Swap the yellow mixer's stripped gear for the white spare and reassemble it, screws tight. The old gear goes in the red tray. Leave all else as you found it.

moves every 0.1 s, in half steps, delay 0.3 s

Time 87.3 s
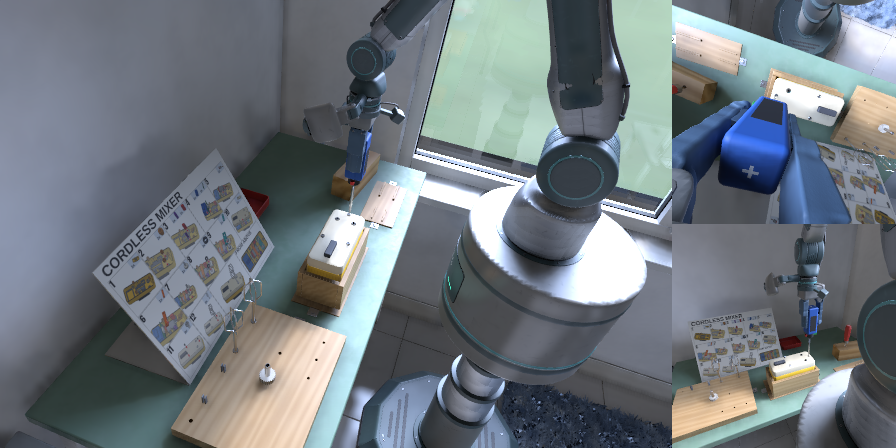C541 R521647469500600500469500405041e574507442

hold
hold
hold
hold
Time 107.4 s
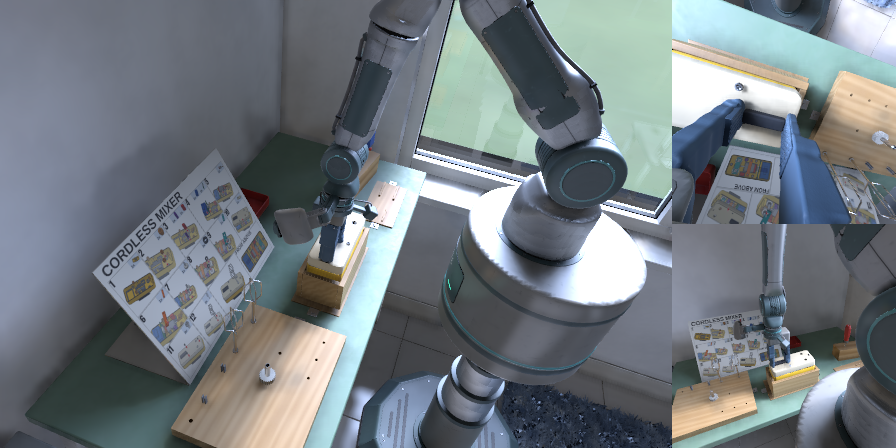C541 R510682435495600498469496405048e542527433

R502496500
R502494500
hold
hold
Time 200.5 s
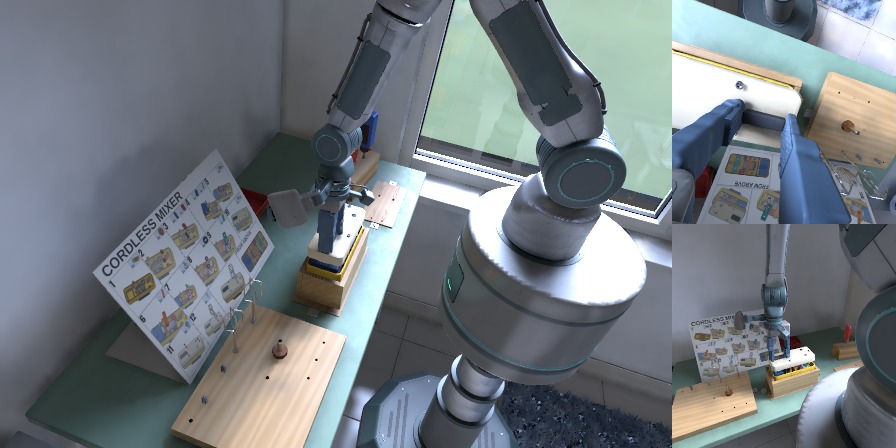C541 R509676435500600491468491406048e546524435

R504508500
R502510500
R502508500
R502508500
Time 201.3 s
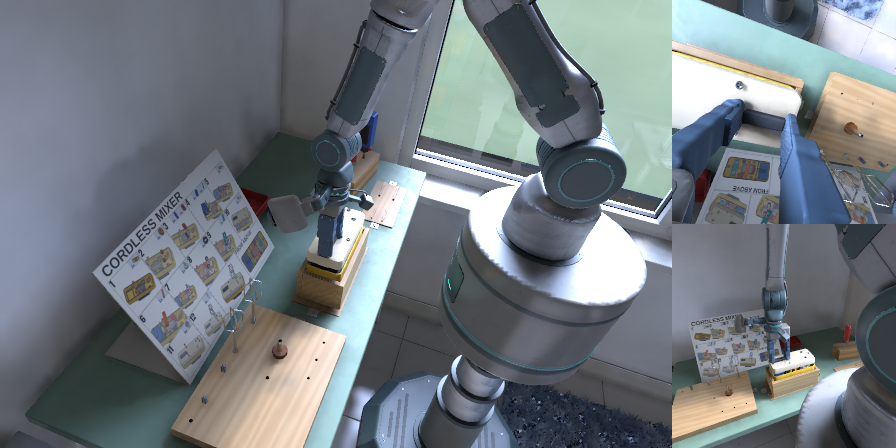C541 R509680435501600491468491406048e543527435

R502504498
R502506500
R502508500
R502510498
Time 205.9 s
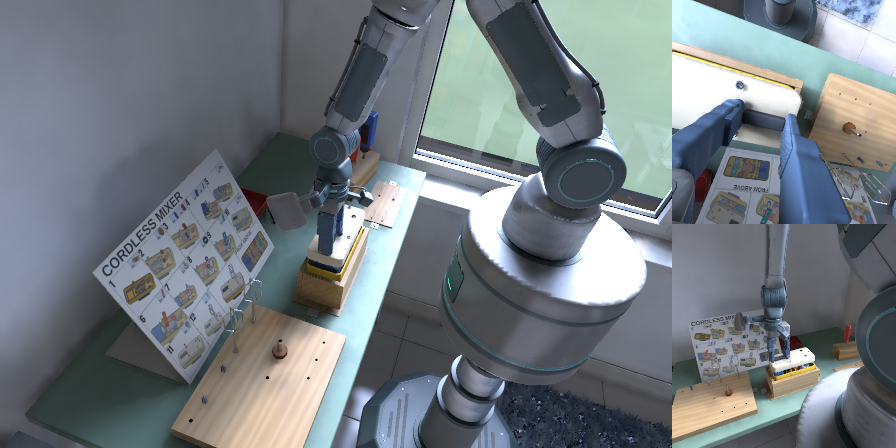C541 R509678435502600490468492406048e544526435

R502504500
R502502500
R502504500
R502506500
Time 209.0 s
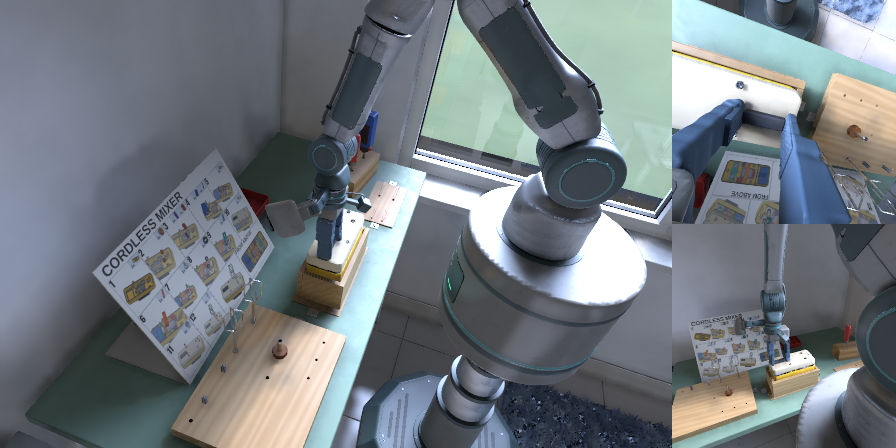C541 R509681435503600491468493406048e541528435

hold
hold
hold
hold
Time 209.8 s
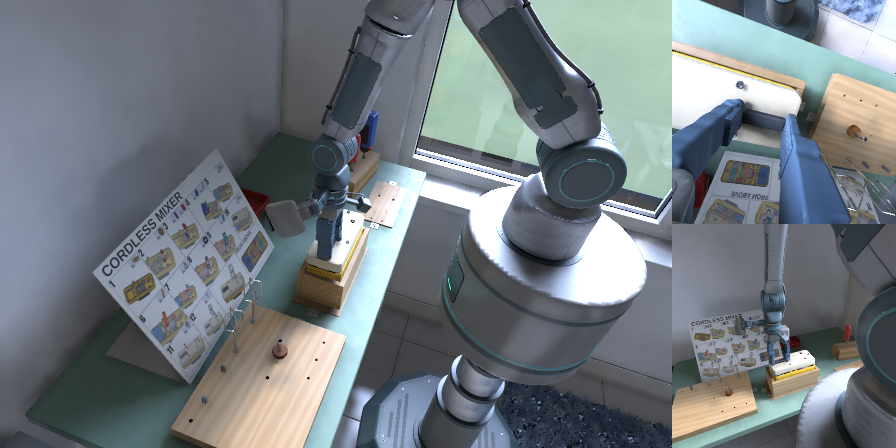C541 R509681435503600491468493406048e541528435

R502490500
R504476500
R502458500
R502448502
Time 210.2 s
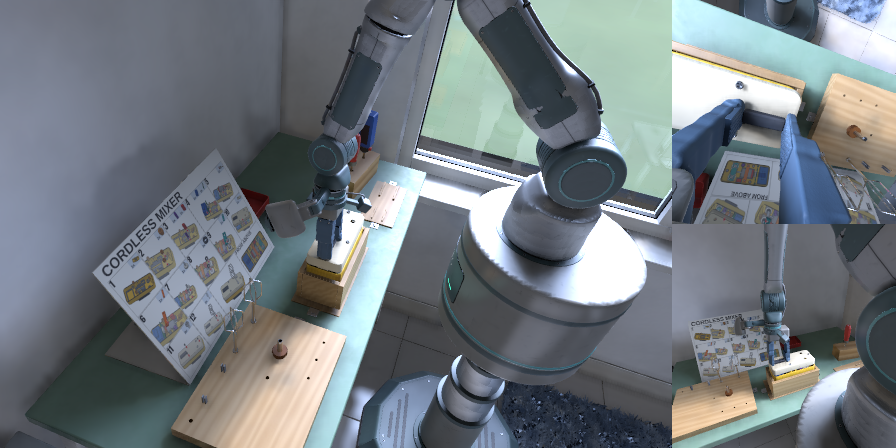C541 R509681435503600491468492406048e542528435

R506452508500492500500
R512464518500484500500
R519480530500476500500
R525492537500470500500
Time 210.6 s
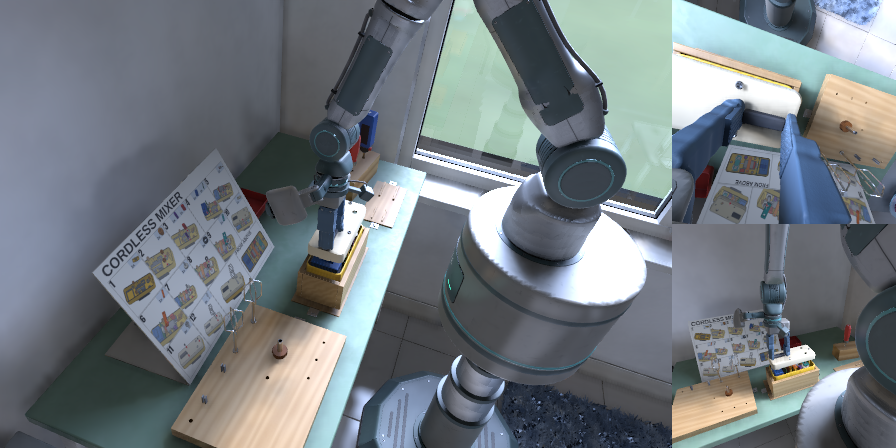C541 R509671436503599490470492405048e549521435

R529498541500466500500
R529498543500464502500
R529498543500464502500
R529498543500464500500
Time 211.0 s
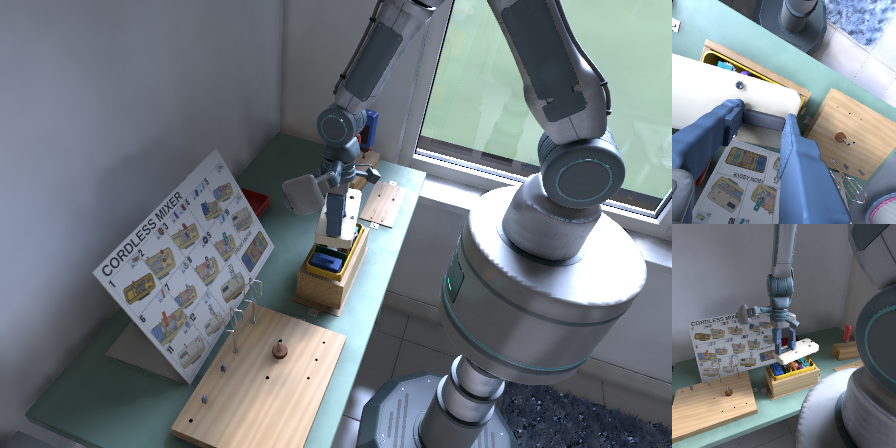C541 R514669443504599491492491401048e552519439

R529498543500464500500
R527498543500462500500
R527498541502462500500
R529498541502464500500
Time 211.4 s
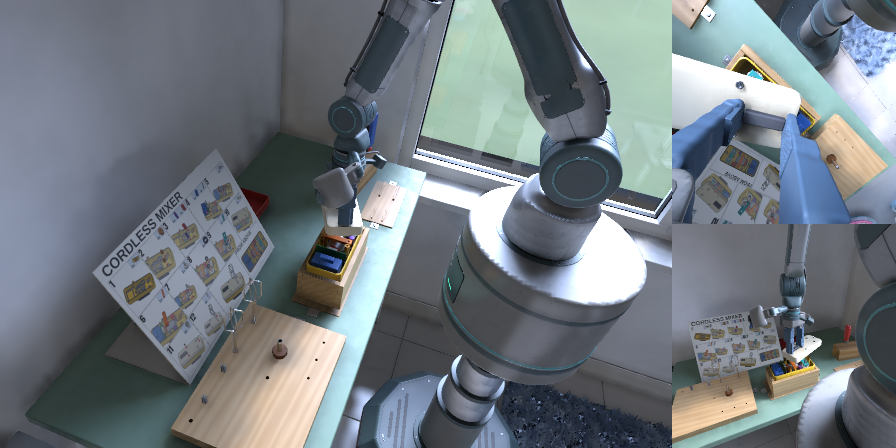C541 R520669453505599491520490402048e555519445

R529498543500464502500
R527498543500464502500
R527498543500464500500
R529498541500464500500
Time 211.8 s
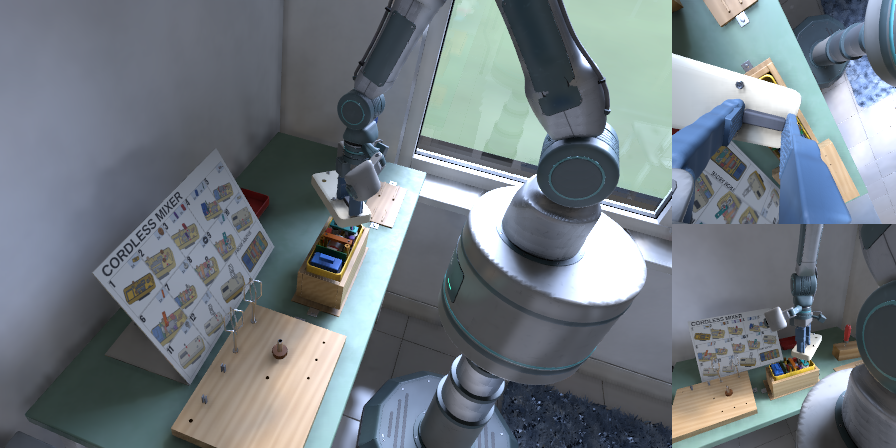C541 R525669463507600493546490412048e557519450

R529498541502464502500
R527498541502464502500
R527498541500464500500
R527498541500464500500
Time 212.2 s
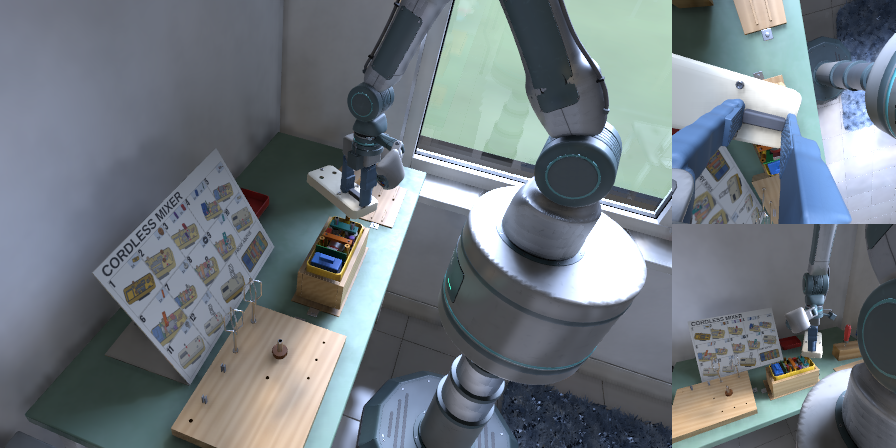C541 R531670473507600494569491428048e560519456

R525500535502468500500
R521508532502472500500
R521528528500474500500
R519550528500476502500
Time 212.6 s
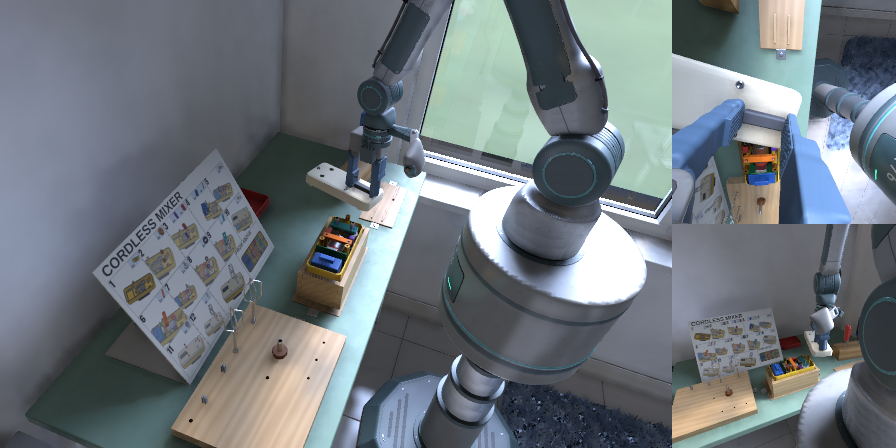C541 R537670482508600496586491449048e563519461

R515572524502480502500
R512584516502486502500
R506590506
R502588500502498500500
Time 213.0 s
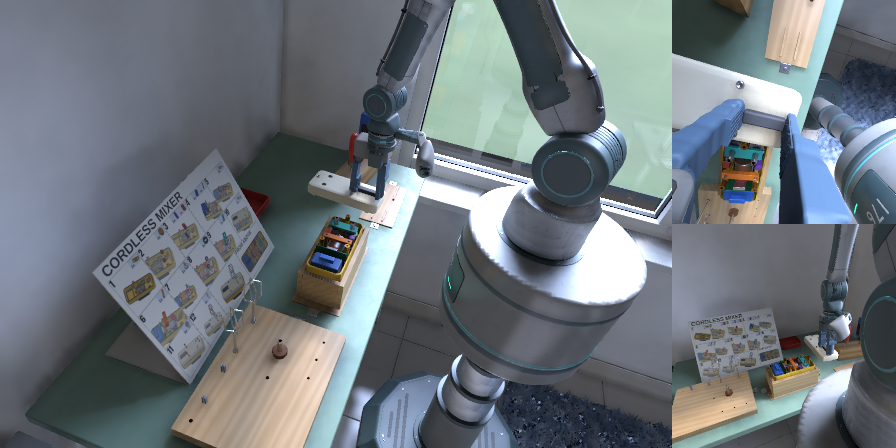C541 R540681488508600497593491466048e559527469

R500572494
R500552490
R500534488
R500520488
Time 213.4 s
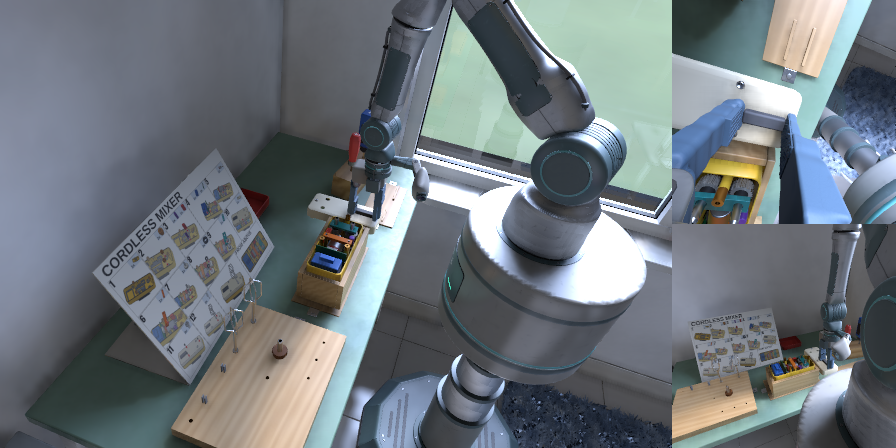C541 R541700489509600498595491469048e549542478

R498508490
hold
R502496498
hold
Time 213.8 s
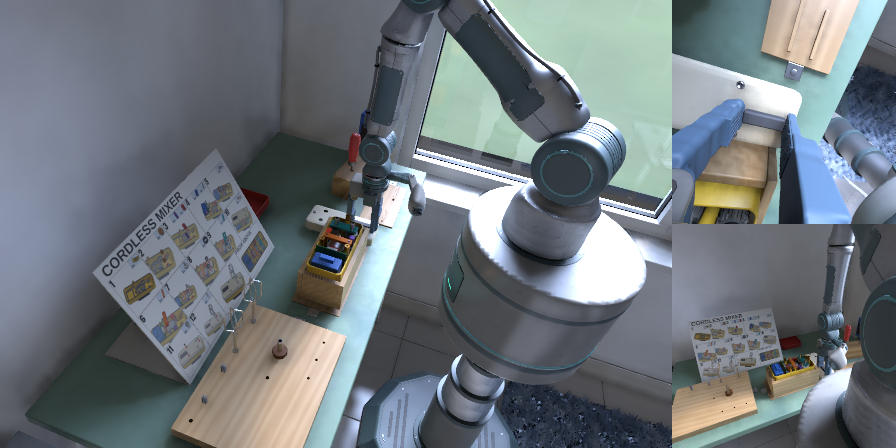C541 R540706487508600498595491468048e546547479

hold
R502498498500500502500
R502500498
R502502498
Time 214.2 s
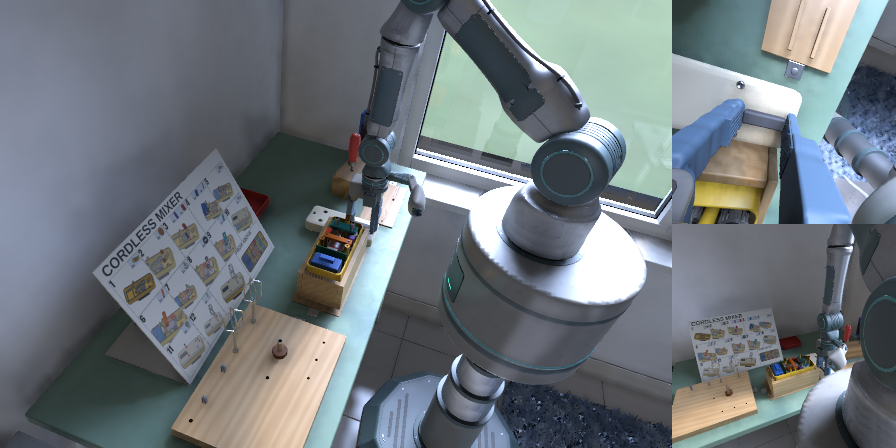C541 R540706487508600498595492468048e546547479

R500504498
R500506498
R502506496
R502504496
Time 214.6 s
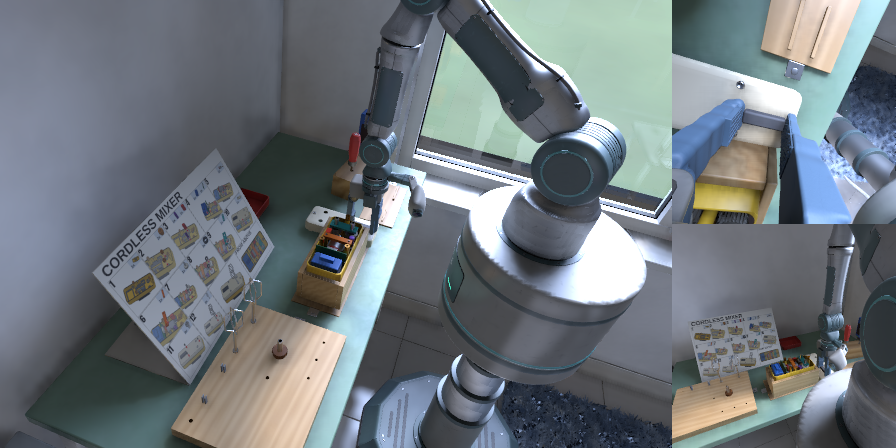C541 R540707487508600498595492469048e546548480

R502498498
hold
hold
hold
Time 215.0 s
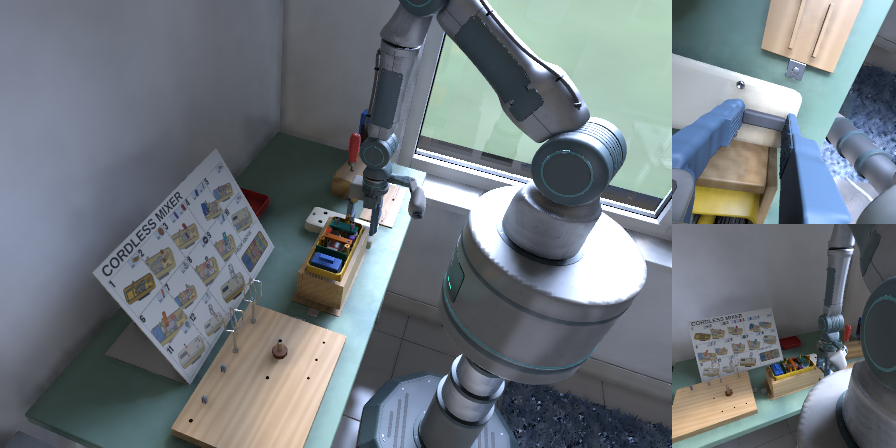C541 R540707487507600498595493468048e546548480

hold
hold
R500498498500500500513
hold
hold
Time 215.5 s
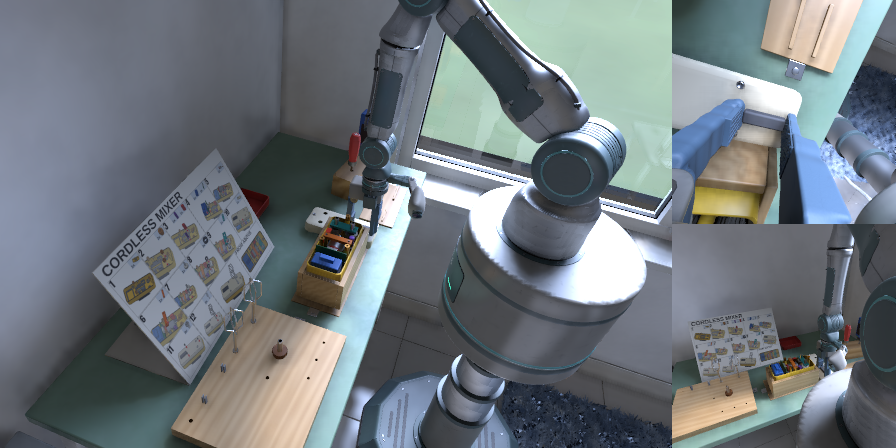C541 R540707487508600498595492469048e546548480

hold
R502498498
hold
hold
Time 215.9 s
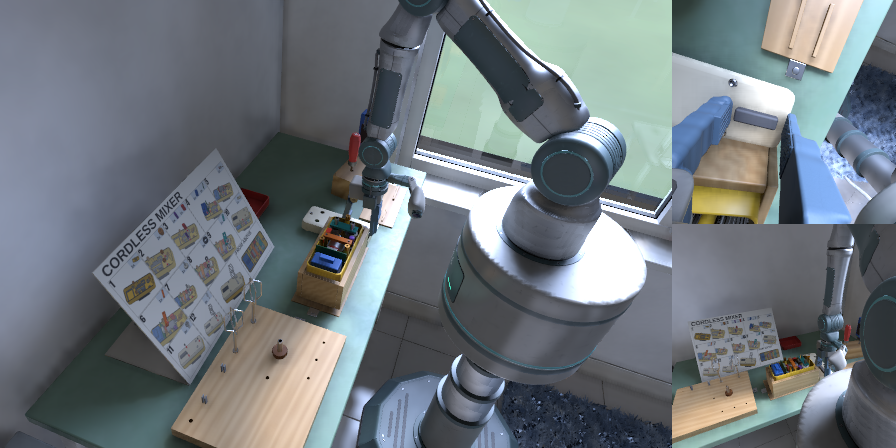C541 R540707487508600498595492469062e546549480

R504498498
R506498496
hold
R502498498
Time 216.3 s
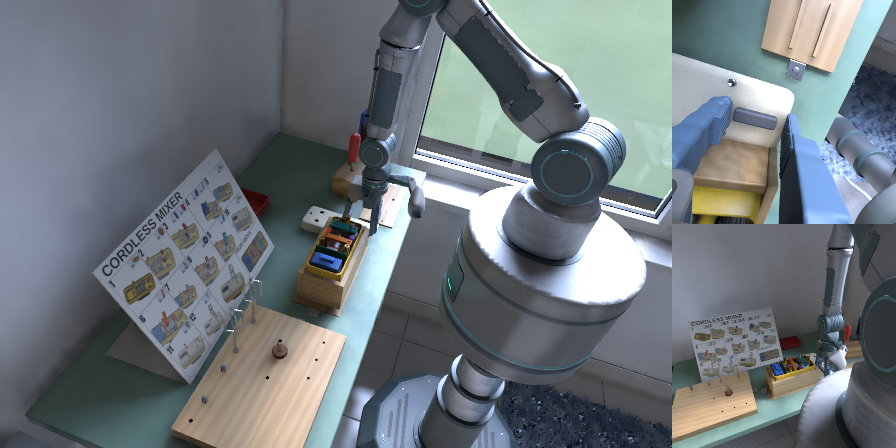C541 R540707487508600498595492469062e546548480

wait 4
R502498496
hold
hold
hold
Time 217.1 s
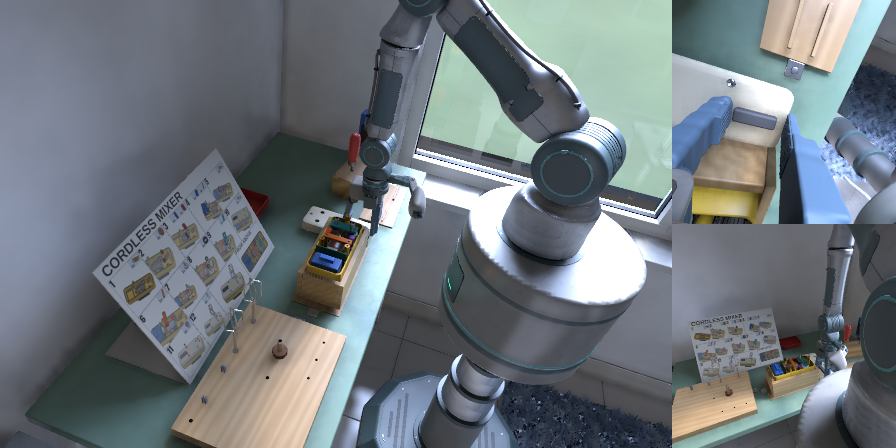C541 R541707487508600498595492469062e546548480

R502486498500500504500
R502476498502500506500
R500468498502500508500
R500466498502500508500
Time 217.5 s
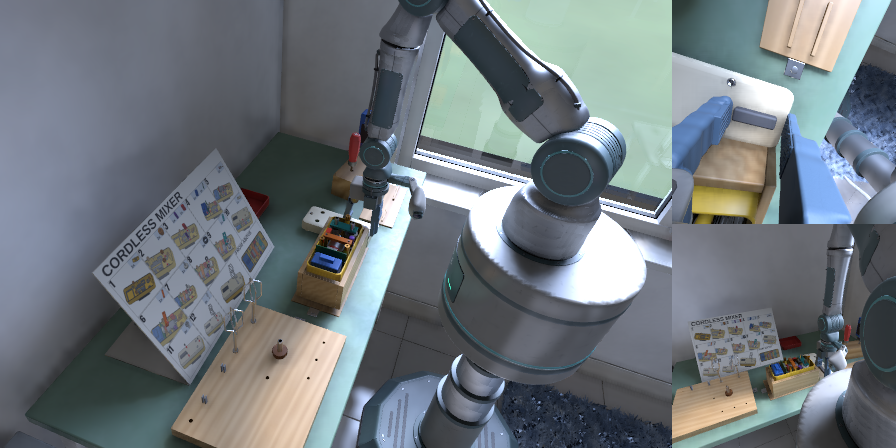C541 R541706487507600498595493469062e546547480

R500472498502500508500
R502482498
hold
hold
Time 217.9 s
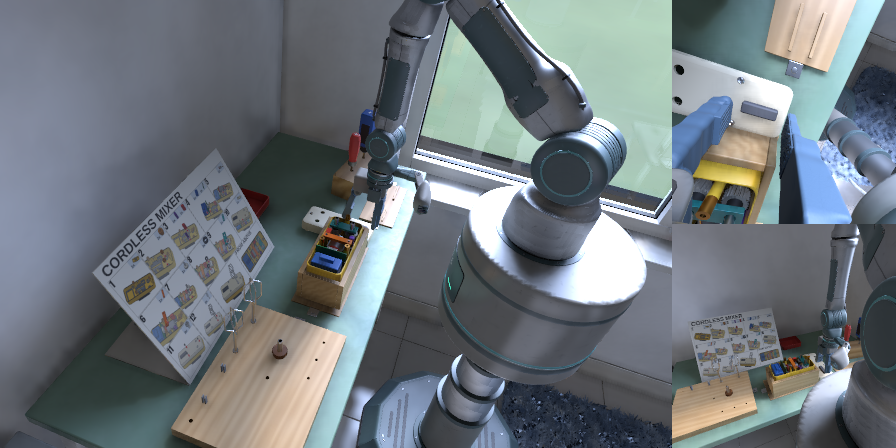C541 R540700487501600500595499469062e550541478

hold
hold
hold
hold
R498498500496502498500
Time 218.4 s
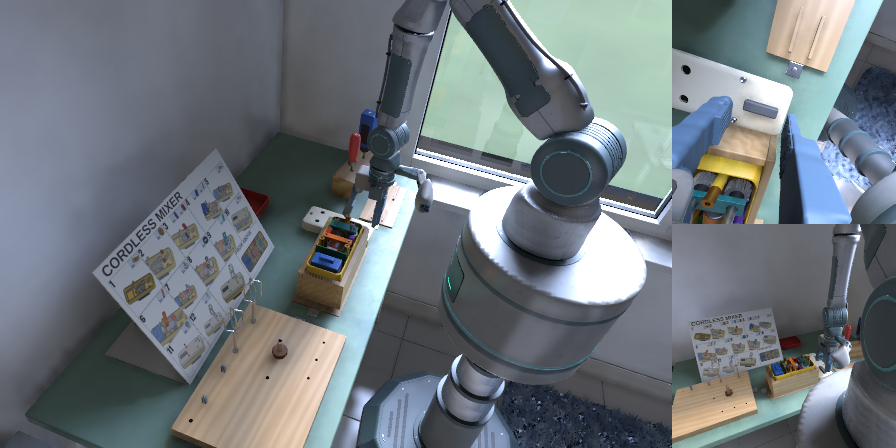C541 R540699487501600500595499469062e551540478

R494500502492504496500
R492506502490504496500
R492512500492502496500
R496524498
R498532496498500500500
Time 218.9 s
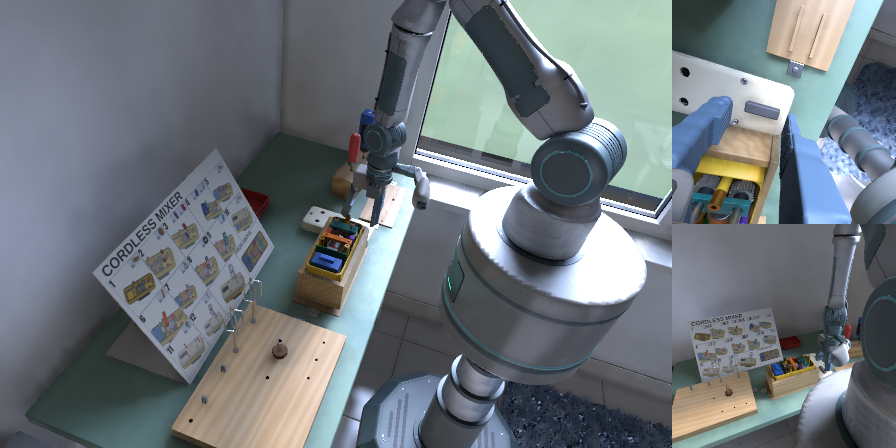C541 R539700487503600495594496467062e551542479

R498526496
R498514500
R498504500
R500500498
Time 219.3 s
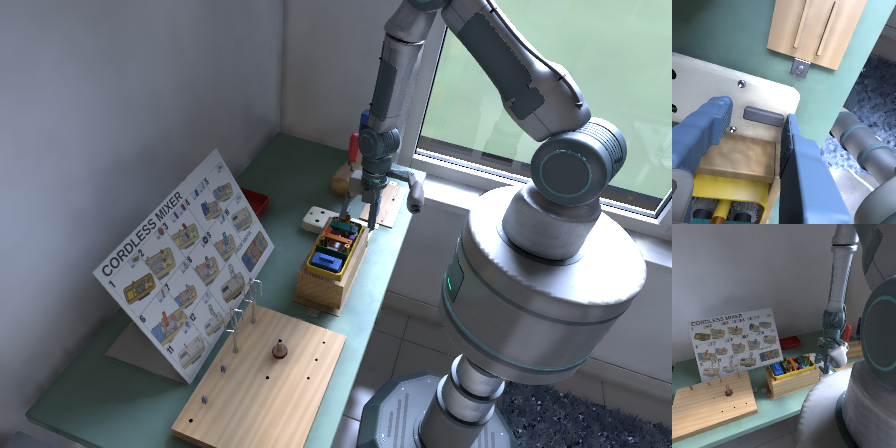C541 R538706487504600492594494467062e548548482

hold
R502498498500500500460
R502498498500500500460
R502498498500500500460
R502498498500500500460
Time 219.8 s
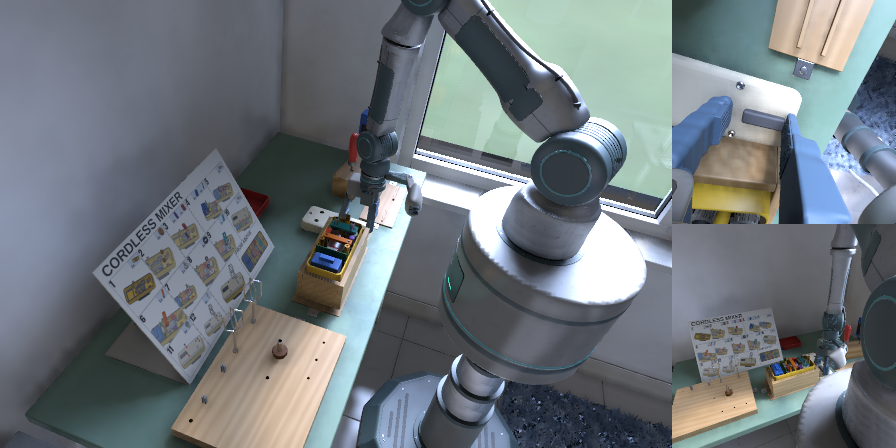C541 R538707487504600493594494467062e547549482

R502498498500500500490
R502498498502500500490
R502498498502500500490
hold
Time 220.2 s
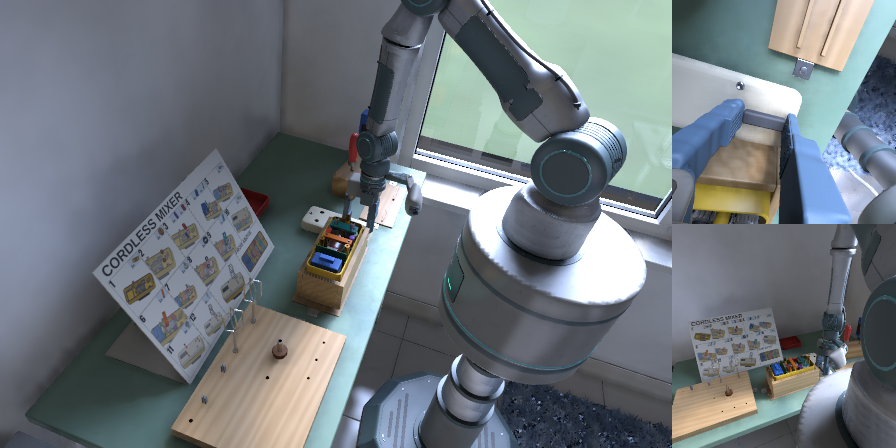C541 R538707488504600492594494467048e547549482

hold
hold
hold
R504482504
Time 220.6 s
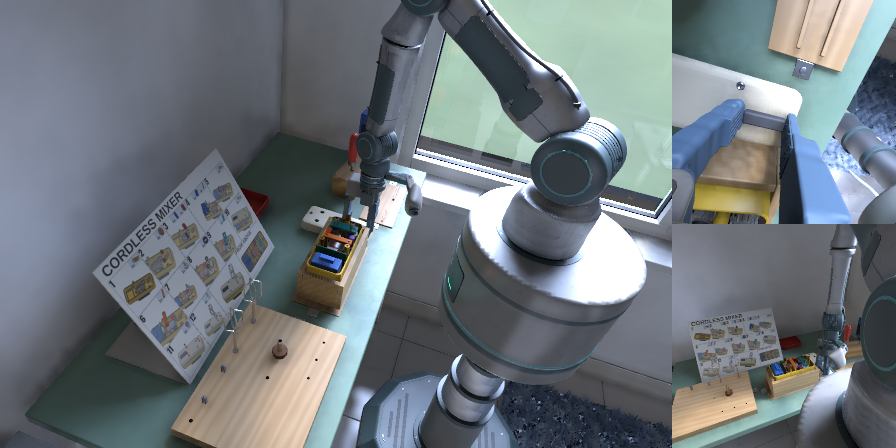C541 R538707488504600493594494467048e547549482

R504464508
R504438506
R504418500
R502404500
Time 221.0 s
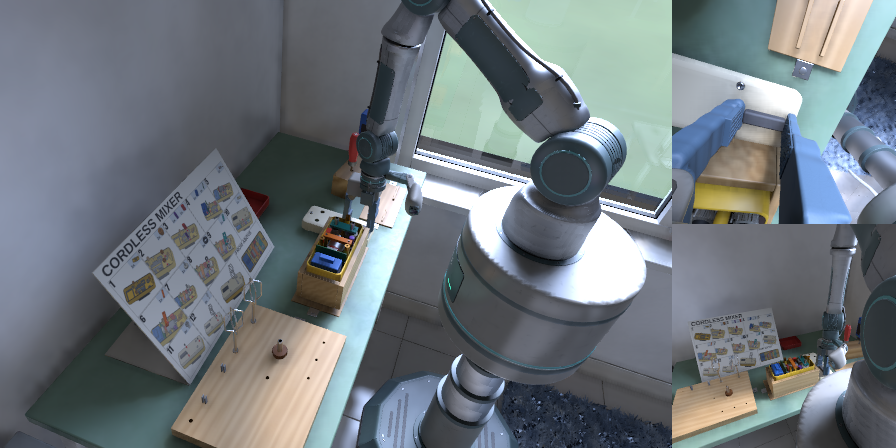C541 R538705488504600493594494467048e549546481

R500400498500502500500
R496406490498508500500
R492420482500514500500
R487442476500520500500
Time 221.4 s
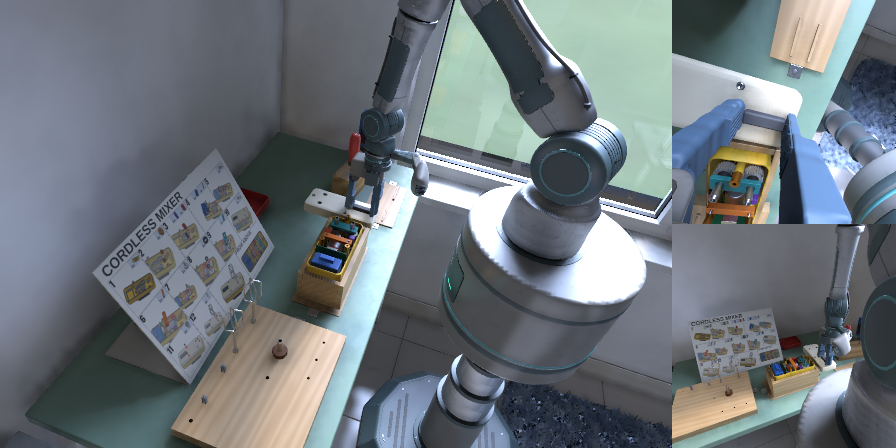C541 R538687489504600493594494466048e558530473

R483462468500526498500
R477480457500538498500
R471488445500548500500
R467494437500556500500
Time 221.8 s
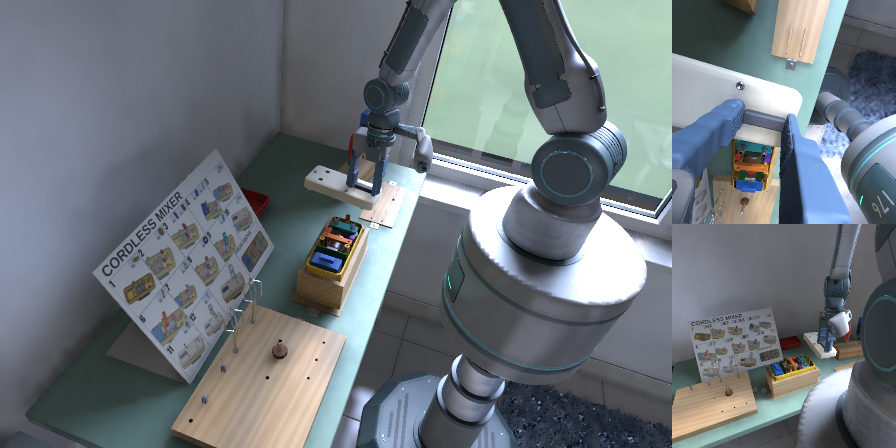C541 R536672485504600493589494455048e564520464

R462494433502562500500
R460496431502564498500
R462496429500564500500
R462498429500564500500
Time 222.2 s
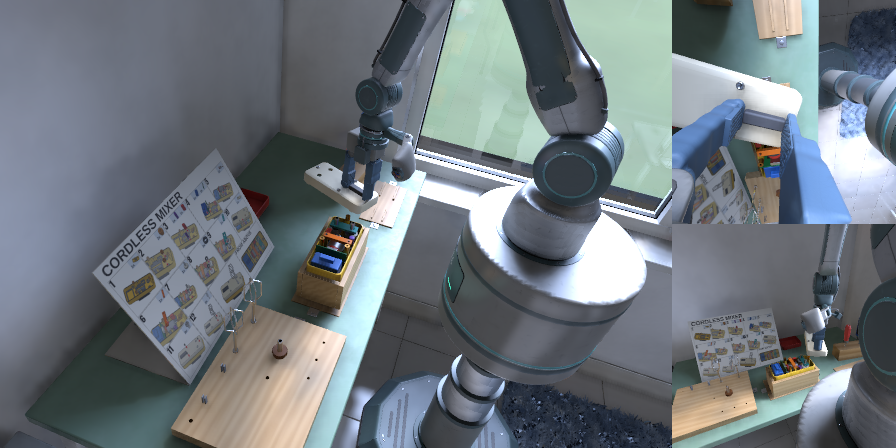C541 R529670473502600492566493425048e560519456

R460498431500564500500
R460498433500564500500
R462498433500562500500
R469498441502554500500
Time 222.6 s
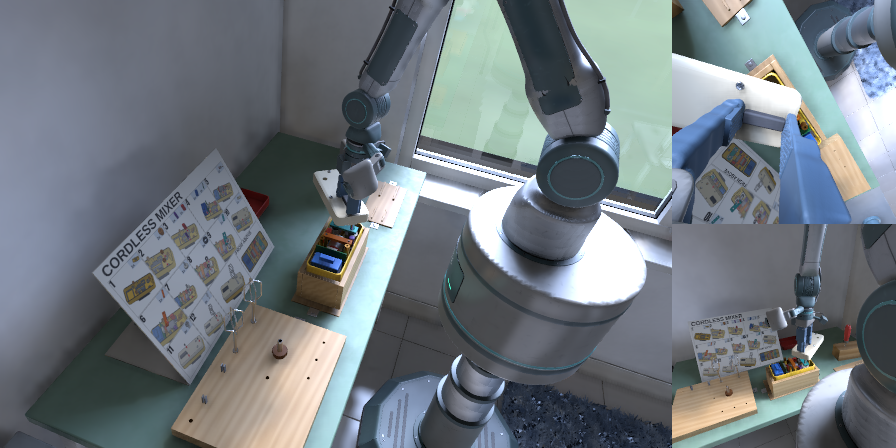C541 R520670458500600493522493403048e555519446

R473502451502544500500
R481506466500530500500
R490508482500518500500
R498506494
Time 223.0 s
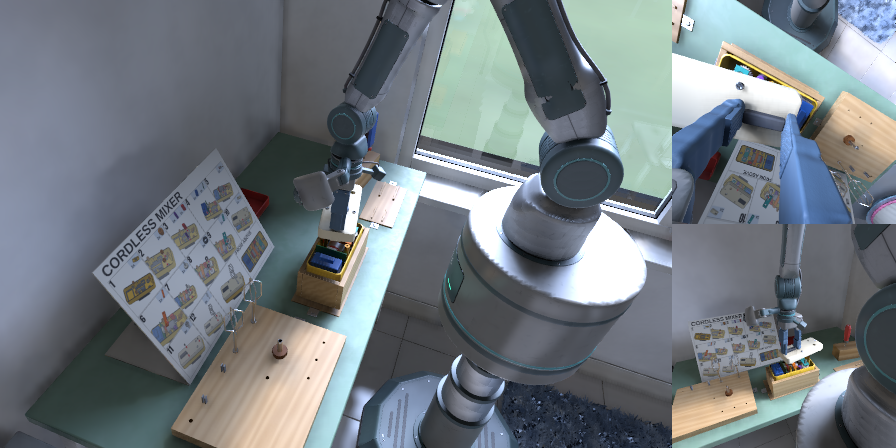C541 R512670444499600494479494402048e552519438

R502500498500502502500
hold
R504496500500500500500
R502498502
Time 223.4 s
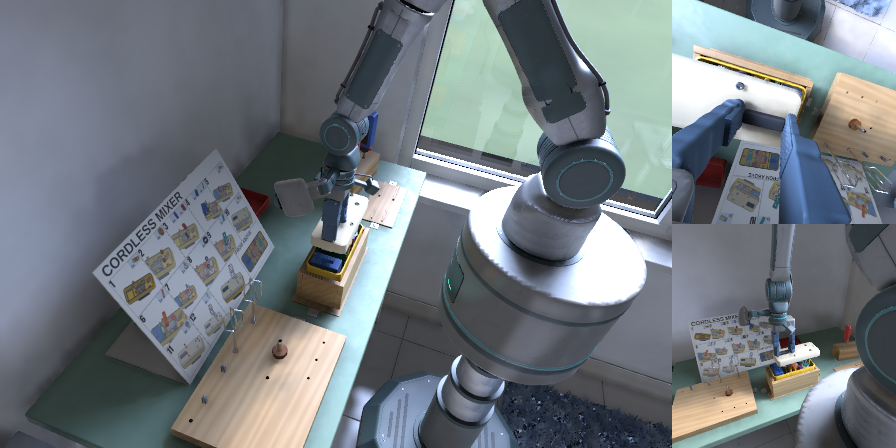C541 R510672441498600494468494406048e550521436

hold
hold
hold
hold
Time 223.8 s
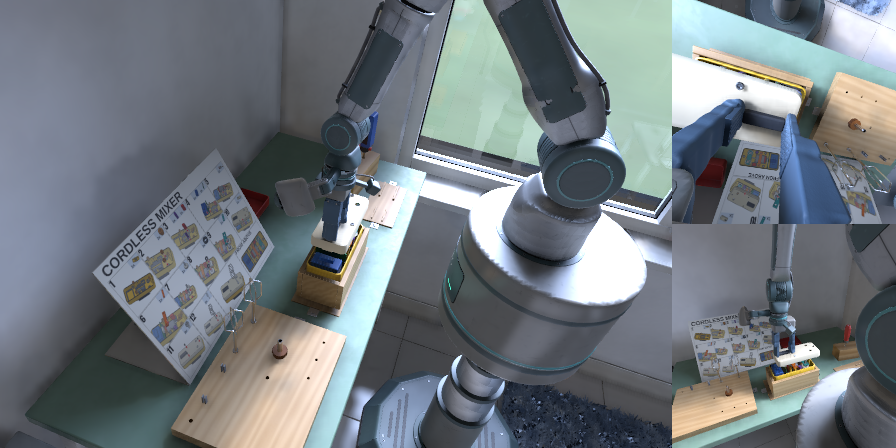C541 R510672441498600494468494406048e550521437

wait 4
R500498488
R495500476
R495506472
R497510476
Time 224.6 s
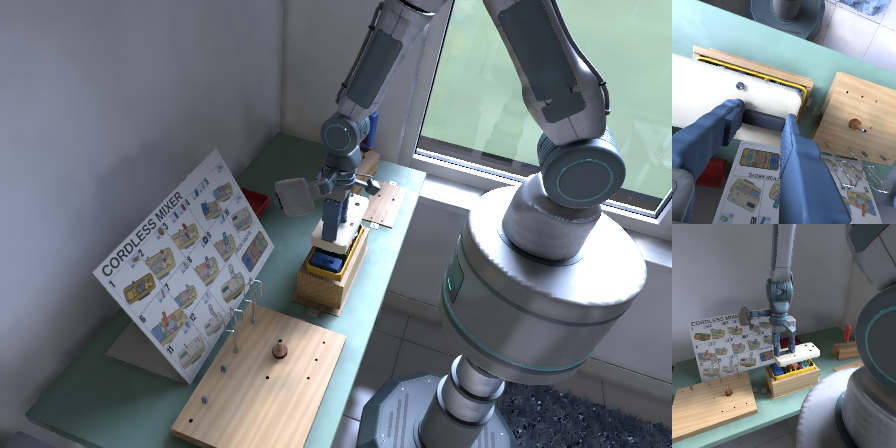C541 R510672440498600494468493406048e550521436

R500512488
R500512496
R502508500
hold
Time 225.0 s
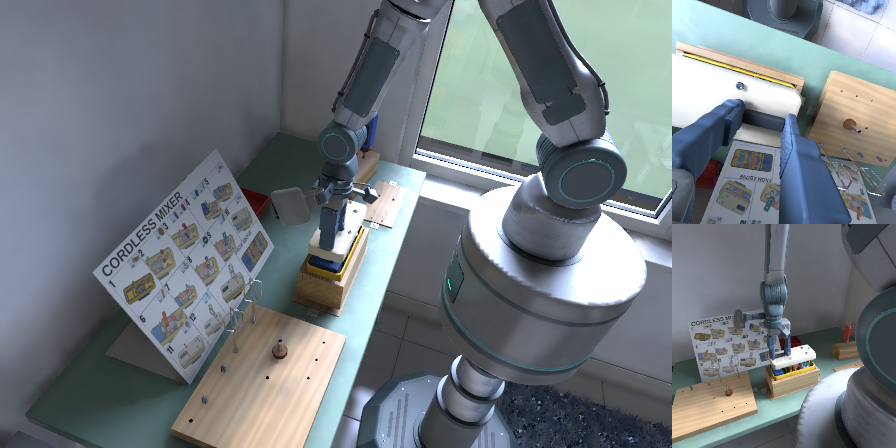C541 R509674435498600494468494406048e547522433

hold
hold
hold
R502502500
R502506500
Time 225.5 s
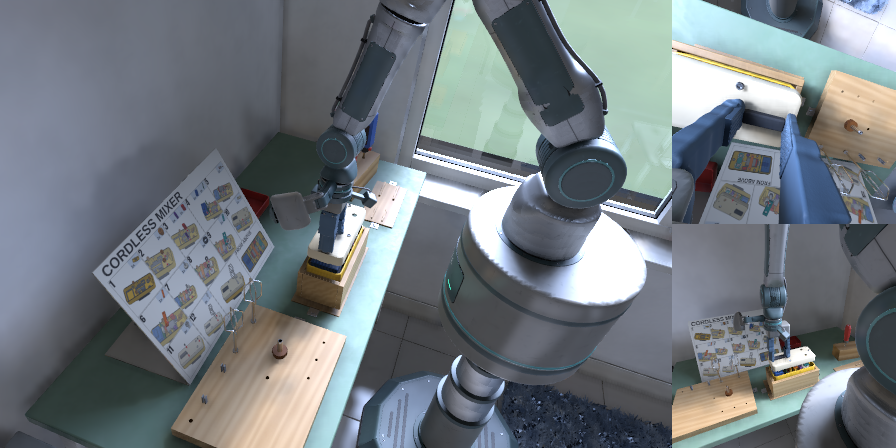C541 R509676435498600494468494406048e546523434

R502508500
R502508500
R502510500500500500500
R502508500
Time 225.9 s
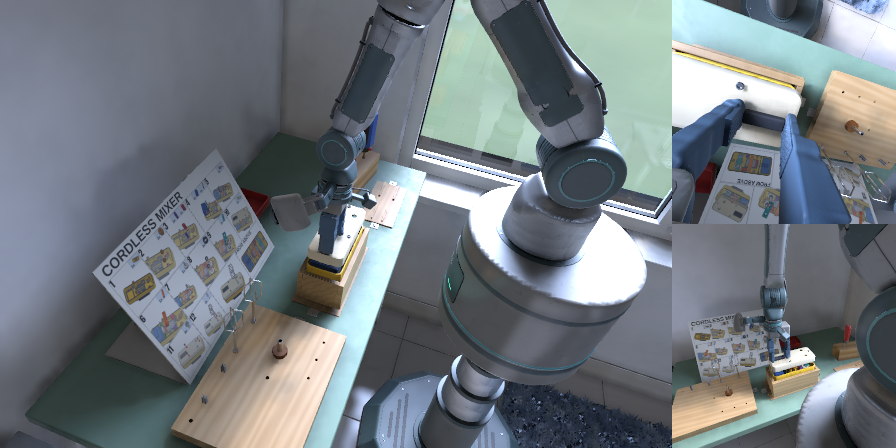C541 R509677435498600494468494406048e545524434

R502506500
R502506500
hold
hold
